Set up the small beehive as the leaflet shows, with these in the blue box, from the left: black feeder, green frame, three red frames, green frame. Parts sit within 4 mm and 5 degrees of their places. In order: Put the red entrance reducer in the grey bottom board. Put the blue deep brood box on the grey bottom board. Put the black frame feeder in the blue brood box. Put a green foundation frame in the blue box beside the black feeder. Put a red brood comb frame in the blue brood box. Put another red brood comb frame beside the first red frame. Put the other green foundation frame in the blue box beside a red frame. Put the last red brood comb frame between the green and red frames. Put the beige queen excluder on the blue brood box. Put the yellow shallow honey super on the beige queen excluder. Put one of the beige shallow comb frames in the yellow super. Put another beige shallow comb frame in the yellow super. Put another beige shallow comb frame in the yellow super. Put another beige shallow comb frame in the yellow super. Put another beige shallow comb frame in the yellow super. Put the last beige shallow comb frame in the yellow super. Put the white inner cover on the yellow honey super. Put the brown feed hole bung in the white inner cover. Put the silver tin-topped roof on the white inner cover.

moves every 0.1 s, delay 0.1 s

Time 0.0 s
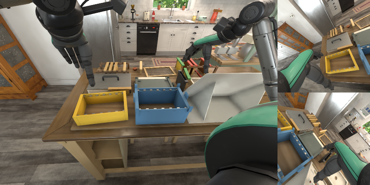C541 R562553363500600500453500588096t515488623i521606624m504606625r487607622l472604602e605566294 L461543326499600500547500412096t515512623i521394624m504394625r487393622l472396602e404514257 E473539

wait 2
L502501499499500498500
L504503498498500496500
L506505496497499493500e498502499
L509507494496499490500e497502498
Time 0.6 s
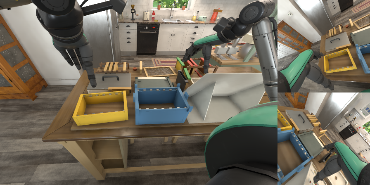C541 R562553363500600500453500588096t515488623i521606624m504606625r487607622l472604602e604566294 L463545325505600497547495412096t515512623i521394624m504394625r487393622l472396602e403515257 E473539

L512508492495498488500e495504497
L514509491493498485500e496508499
L517508489491497482500e494508497
L520507487490496479500e494506496
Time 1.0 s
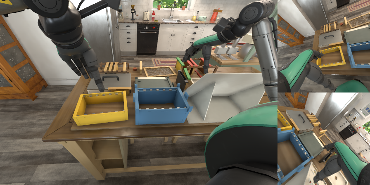C541 R562553363500600500453500588096t515488623i521606624m504606625r487607622l472604602e604566294 L471548321527596488547476415096t515512623i521394624m504394625r487393622l472396602e401517256 E473539

L522505485488495477500e492509495
L524501483486493475500e494511497
L526497482483491472500e492513496
L526492482481490470500e492514495
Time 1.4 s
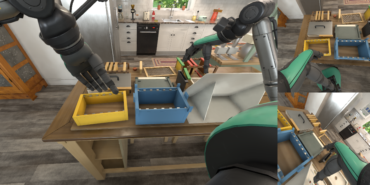C541 R562553363500600500453500588096t515488623i521606624m504606625r487607622l472604602e604566294 L483549313562575476540443428096t515512623i521394624m504394625r487393622l472396602e399521255 E473539

L525486483479489469500e492512494
L524479484476487468500e491514493
L521472486473486467500e491514492
L516466490470485466500e491515491
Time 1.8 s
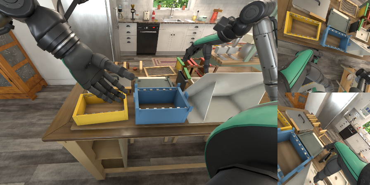C541 R563553363500600500453500588096t515488623i521606624m504606625r487607622l472604602e605565294 L495538306592527474515410460096t515512623i521394624m504394625r487393622l472396602e395527252 E473539

L510460495467484465500e491516490
L503458500463484465500e491518490
L495455507460485465500e491518489
R500499500 L486455515458485465500e492517489
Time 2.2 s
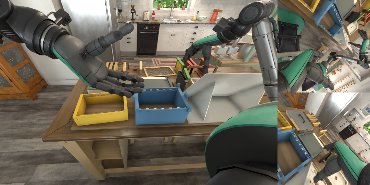C541 R562553363500600500453500588096t515488623i521606624m504606625r487607622l472604602e604566294 L497518308595469500469405509096t515512623i521394624m504394625r487393622l472396602e391533247 E473539

L477457522456486464500e492517487
L468463527453488464500e492518486
L460469531452490464500e493517486
L451477535451491463500e492517483
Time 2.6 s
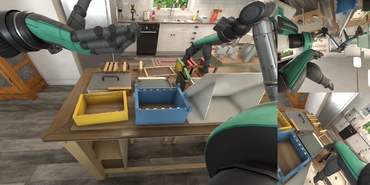C541 R562553363500600500453500588096t515488623i521606624m504606625r487607622l472604602e604566294 L483500321564442550424457549096t515512623i521394624m504394625r487393622l472396602e388540241 E473539

L442484537451491462500e491516479
L433493536452491461500e491514477
L428503533453491461500e490515472
L423512527454491461500e491513470
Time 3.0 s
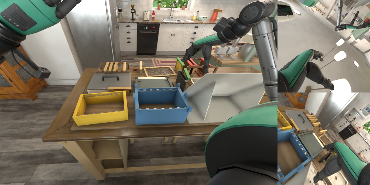C541 R562553363500600500453500588096t515488623i521606624m504606625r487607622l472604602e604566294 L454498337526469591417541538096t515512623i521394624m504394625r487393622l472396602e384545231 E473539

L418518518456490461500e490509464
L410522504459486463500e489504454
L408523488462483469500e490499447
L415520472466482477500e494493445
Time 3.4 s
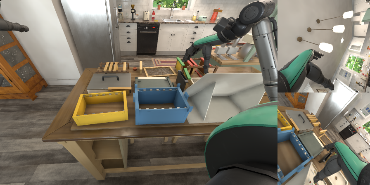C541 R562553363500600500453500588096t515488623i521606624m504606625r487607622l472604602e604566293 L416509340504521598452586483096t515512623i521394624m504394625r487393622l472396602e379546212 E473539

L426517462469482481500e498489447
L442516455471484484500e501482448
L456516451472486485500e505479451
L469514449473487487500e508478456
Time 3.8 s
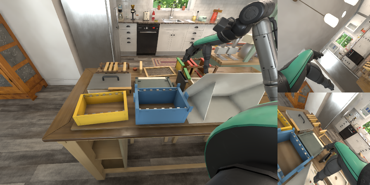C541 R562553363500600500453500588096t515488623i521606624m504606625r487607622l472604602e605566294 L389518320494561579485578439096t515512623i521394624m504394625r487393622l472396602e380539190 E473539

L481512448474489489500e510474461
L490512448475490490500e512476465
L496510450476491491500e514477470
L497510453477491492500e514477476
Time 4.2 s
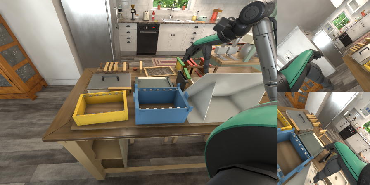C541 R562553363500600500453500588096t515488623i521606624m504606625r487607622l472604602e604566294 L384524297496586551508551414096t515512623i521394624m504394625r487393622l472396602e386528174 E473539

L494510456478490494500e514478479
L490510459479489495500e514478483
L486507461481488496500
L483505464483487497500
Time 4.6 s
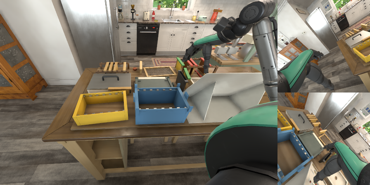C541 R562553363500600500453500588096t515488623i521606624m504606625r487607622l472604602e604566294 L380529277498597523526522406096t515512623i521394624m504394625r487393622l472396602e392518165 E473539

L482503468486488498500
L484503472488489498500
L487501477490491499500
L491500482492493499500e507489496
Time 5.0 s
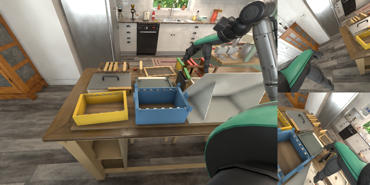C541 R562553363500600500453500588096t515488623i521606624m504606625r487607622l472604602e605566294 L374530264499600505542505409096t515512623i521394624m504394625r487393622l472396602e396514162 E473539

L494500488495495499500
L496499494
hold
hold
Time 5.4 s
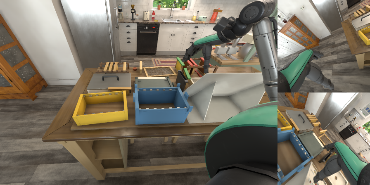C541 R562553363500600500453500588096t515488623i521606624m504606625r487607622l472604602e604566294 L372530261500600500546500411096t515512623i521394624m504394625r487393622l472396602e398511161 E473539

L500500500
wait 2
Lr500504501
L500500500i501500500m501500500r500524499l501512505
Li502500500m502500500r501558481l504543504
Lr502560455l507563481
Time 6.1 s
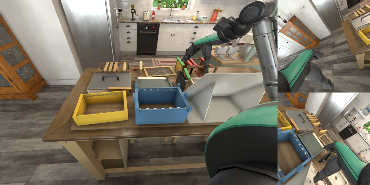C541 R562553363500600500453500588096t515488623i521606624m504606625r487607622l472604602e604566294 L372530261500600500546500411096t515512623i522394624m504394625r487408622l472402605e398511161 E473539

Li502500500r503540449l506551455
Ll503524457
Ll500502476
Ll500500494
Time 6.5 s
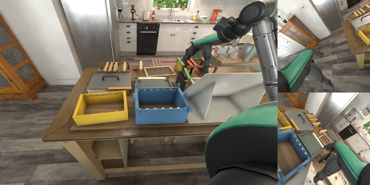C541 R562553363500600500453500588096t515488623i521606624m504606625r487607622l472604602e604566294 L372530261500600500546500411096t515512623i524395624m506394625r490460571l479462565e398511161 E473539

R499497499 Lt500497501i500507501m500504500r500499496l501500496
R496488497 Lt500491501i500512501m500510500
R491479494e510476503 Lt500489501i500514501m500512500
R483470489e513465504 Lt500489500i500512500m500512500
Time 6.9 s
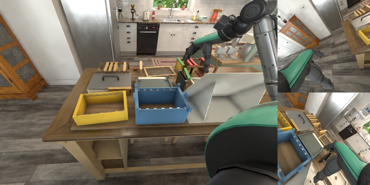C541 R561549362500600500453500588096t515488623i521606624m504606625r487607622l472604602e606561295 L372530261500600500546500411089t515507624i524404626m506400625r490460566l479461560e398511161 E473539

R477465485e510461506 Lt500489500i500511500m500512500
R476466484500500500500 Lt500487500i500511500m500512500
R480471487 Lt500486500i500511500m500512500
R486480491499500500500 Lt500488500i500512500m500512500
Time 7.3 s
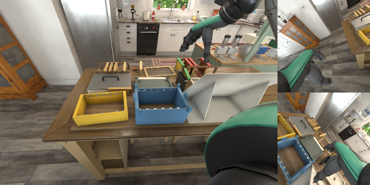C541 R552536356501600500453500588096t515488623i521606624m504606625r487607622l472604602e610544297 L372531261500600500546500411060t515492624i524418626m506415625r490460566l479461560e398512161 E473539

R492488495 Lt500489500i500512500m500512500
Lt500490500i500506500m500511500
R500499500 Lt500491500i500504500m501505500
Lt500497500m501504500
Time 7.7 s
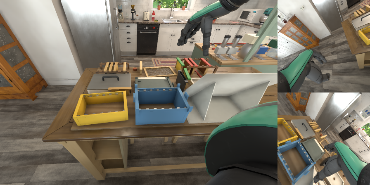C541 R549531354501600500453501588096t515488623i521606624m504606625r487607622l472604602e611540297 L372531261500600500546500411034t515479624i524430626m506429625r490460566l479461560e398512161 E473539

Lt500497500
Lt500496499i500504499m500504499l500500499
Lt499500500i500501500m500501500 B502503499
Lt500499500 B504509497
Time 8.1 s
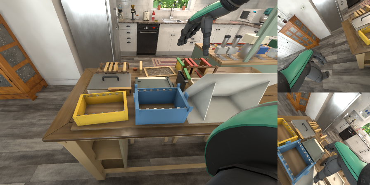C541 R549531354501600500453501588096t515488623i521606624m504606625r487607622l472604602e610540297 L372530261500600500546500411025t515474624i524433625m507433625r490459566l479461559e397512161 E473539

Lt500501500 B506514495
Li500499500m500499500l500500501 B508519494
B511524492
B513529490
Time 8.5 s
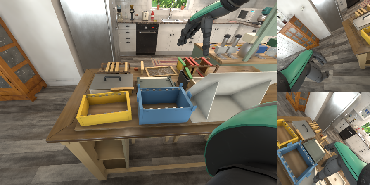C541 R549531354501600500453501588096t515488623i521606624m504606625r487607622l472604602e610540297 L372530261500600500546500411028t515475624i524432625m507432625r490459566l479461560e397511161 E473539

B515533489
B517538488
B519542486
B521546485
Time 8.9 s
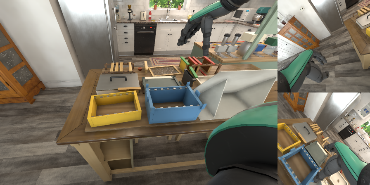C541 R549531354501600499453501588096t515488623i521606624m504606625r487607622l472604602e610540297 L372530261500600500546500411028t515475624i524432625m507432625r490459566l479461560e397511161 E473539

B523550483
B525554482
B526557481
B528559481
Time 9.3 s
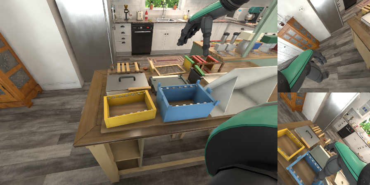C541 R549531354501600500453501588096t515488623i521606624m504606625r487607622l472604602e610540297 L372530261500600500546500411028t515475624i524432625m507432625r490459566l479461560e397511161 E473539

B529561480
B529563479
B530565478
B531566478
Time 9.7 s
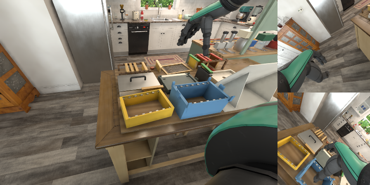C541 R549531354501600500453501588096t515488623i521606624m504606625r487607622l472604602e610540297 L372531261500600500546500411028t515475624i524432625m507432625r490459566l479461560e397512161 E473539

B531567478
B531567478
B531567477
B531566477
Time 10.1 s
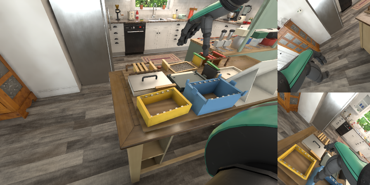C541 R549531354501600500453501588096t515488623i521606624m504606625r487607622l472604602e611540297 L372531261500600500546500411028t515475624i524432625m507432625r490459566l479461560e398512161 E473539

B531565478
B530564479
B529563480
B528560480
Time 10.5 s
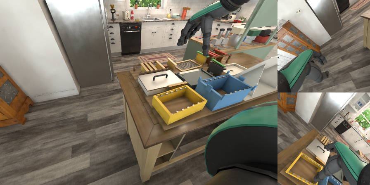C541 R549531354501600500453501588096t515488623i521606624m504606625r487607622l472604602e611540297 L372531261500600500546500411028t515475624i524432625m507432625r490459566l479461560e398511161 E473539

B527558481
B525555482
B523551483
B522548484
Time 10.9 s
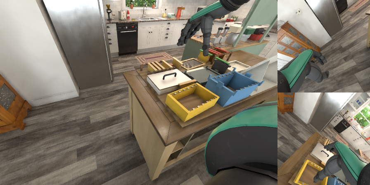C541 R549531354501600500453501588096t515488623i521606624m504606625r487607622l472604602e611540297 L372531261500600500546500411028t515475624i524432625m507432625r490459566l479461560e398512161 E473539

B520544485
B518540486
B516536488
B514531490
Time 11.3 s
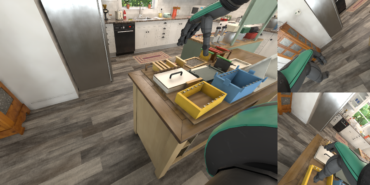C541 R549531354501600500453501588096t515488623i521606624m504606625r487607622l472604602e611540297 L372531261500600500546500411028t515475624i524432625m507432625r490459566l479461560e398512161 E473539

B512526492
B510521493
B507516494
B505510496
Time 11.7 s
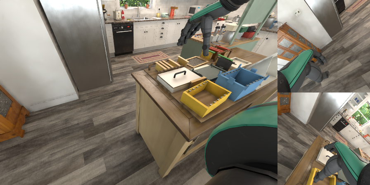C541 R549531354501600500453501588096t515488623i521606624m504606625r487607622l472604602e611540297 L372531261500600500546500411028t515475624i524432625m507432625r490459566l479461560e398511161 E473539

B503505498
hold
hold
hold
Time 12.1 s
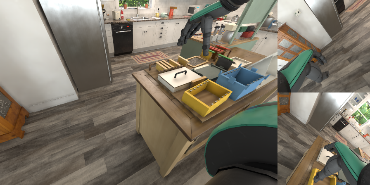C541 R549531354501600499453501588096t515488623i521606624m504606625r487607622l472604602e611540297 L372531261500600500546500411028t515475624i524432625m507432625r490459566l479461560e398512161 E473539

hold
hold
hold
B502502496
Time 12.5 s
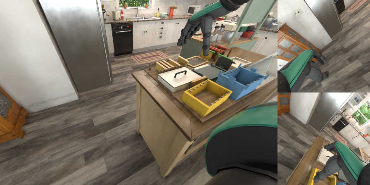C541 R549531354501600500453501588096t515488623i521606624m504606625r487607622l472604602e611540297 L372531261500600500546500411028t515475624i524432625m507432625r490459566l479461560e398512161 E473539

B506506490
B509509483
B513512476
B517516469
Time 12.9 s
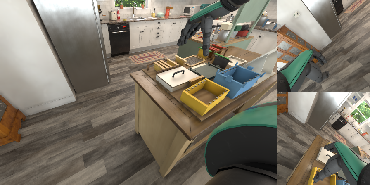C541 R549531354501600500453501588096t515488623i521606624m504606625r487607622l472604602e610540297 L372530261500600501546501411028t515475624i524432625m507432625r490459566l479461560e397512161 E473539

B521520463
B524523457
B527526451
B530528446
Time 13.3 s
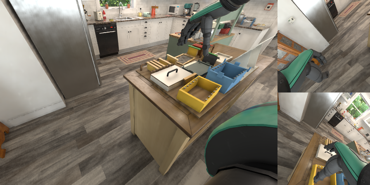C541 R549531354501600500453501588096t515488623i521606624m504606625r487607622l472604602e610540297 L372530261500600501546500411028t515475624i524432625m507432625r490459566l479461560e397512161 E473539

B534531441
B537533435
B539535431
B542537428
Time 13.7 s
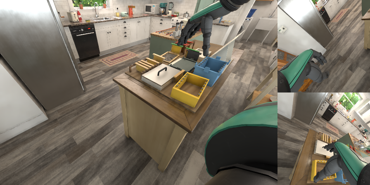C541 R549531354501600500453501588096t515488623i521606624m504606625r487607622l472604602e611540297 L372531261500600501546500411028t515475624i524432625m507432625r490459566l479461560e398512161 E473539

B544539424
B545540421
B546541419
B548542417
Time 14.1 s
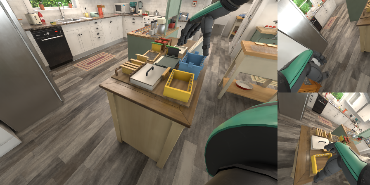C541 R549531354501600500453501588096t515488623i521606624m504606625r487607622l472604602e611540297 L372531261500600501546500411028t515475624i524432625m507432625r490459566l479461560e398512162 E473539

B549542416
B549542416
B549542416
B548542416
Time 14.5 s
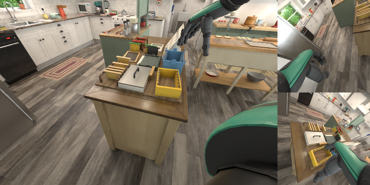C541 R549531354501600500453501588096t515488623i521606624m504606625r487607622l472604602e611540297 L372531261500600500546500411028t515475624i524432625m507432625r490459566l479461560e398512161 E473539

B547542417
B547541419
B546540421
B544539424
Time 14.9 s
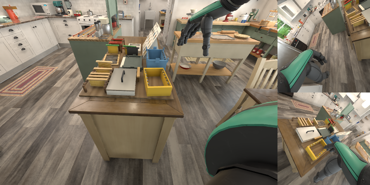C541 R549531354501600500453501588096t515488623i521606624m504606625r487607622l472604602e611540298 L372531261500600501546500411028t515475624i524432625m507432625r490459566l479461560e398512162 E473539

B541537427
B539535431
B537533435
B534531440
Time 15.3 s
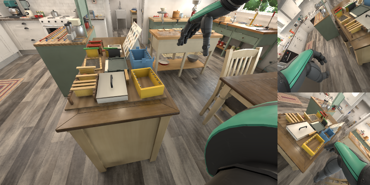C541 R549531354501600500453501588096t515488623i521606624m504606625r487607622l472604602e611540297 L372531261500600500546500411028t515475624i524432625m507432625r490459566l479461560e398512161 E473539

B531528445
B527526451
B524523457
B521520463
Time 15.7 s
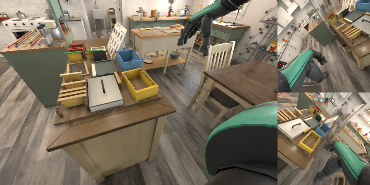C541 R549531354501600499453501588096t515488623i521606624m504606625r487607622l472604602e611540297 L372531261500600500546500411028t515475624i524432625m507432625r490459566l479461560e398511161 E473539

B517516469
B513513476
B510509483
B506506489
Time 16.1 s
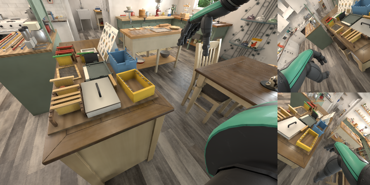C541 R549531354501600499453501588096t515488623i521606624m504606625r487607622l472604602e611540297 L372531261500600500546500411028t515475624i524432625m507432625r490459566l479461560e398511161 E473539

hold
hold
hold
hold
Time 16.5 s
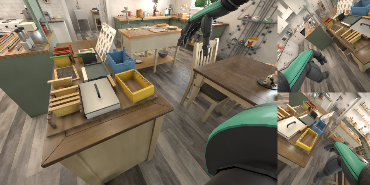C541 R549531354501600500453501588096t515488623i521606624m504606625r487607622l472604602e610540297 L372531261500600500546500411028t515475624i524432625m507432625r490459566l479461560e398512161 E473539

hold
hold
B501503498
B502510492
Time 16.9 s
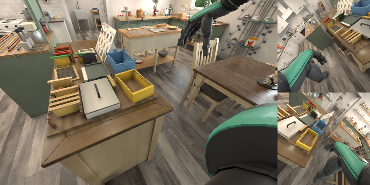C541 R549531354501600499453501588096t515488623i521606624m504606625r487607622l472604602e610540297 L372531261500600500546500411028t515475624i524432625m507432625r490459566l479461560e397511161 E473539

B504520484
B506531476
B508540469
B509547464
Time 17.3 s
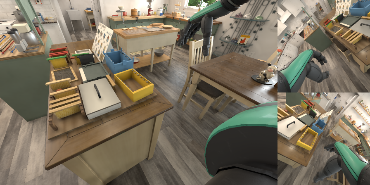C541 R549531354501600499453501588096t515488623i521606624m504606625r487607622l472604602e610540297 L372530261500600500546500411028t515475624i524432625m507432625r490459566l479461560e397511161 E473539

B511552460
B512556456
B513557454
B513557454
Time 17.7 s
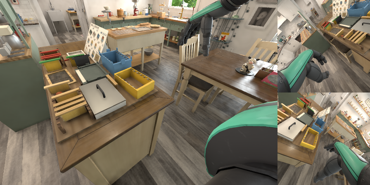C541 R549531354501600500453501588096t515488623i521606624m504606625r487607622l472604602e610540297 L372531261500600500546500411028t515475624i524432625m507432625r490459566l479461560e398512161 E473539

B512556456
B511552460
B510546465
B508538470
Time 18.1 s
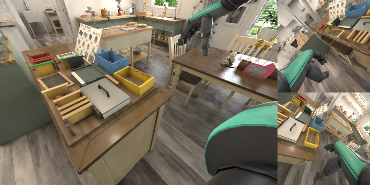C541 R549531354501600500453501588096t515488623i521606624m504606625r487607622l472604602e612540298 L372531261500600501546500411028t515475624i524432625m507432625r490459566l479461560e399512162 E473539

B505529477
B503520485
B502510492
hold
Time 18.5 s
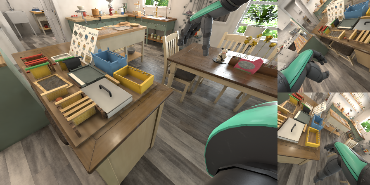C541 R549531354501600500453501588096t515488623i521606624m504606625r487607622l472604602e612540297 L372531261501600501546500411028t515475624i524432625m507432625r490459566l479461560e399512161 E473539

hold
B500502499
B500503498
B501504497
